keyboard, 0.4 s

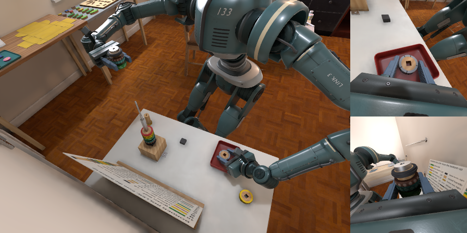R -216 337 513, 74 1 -68, -68 0 -74, 49. L 159 707 324, -42 61 67, 85 0 53, 49. Base. Camera 728, -7 79 61, 100 8 0

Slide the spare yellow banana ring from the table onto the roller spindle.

R> x10 L> r1 z14
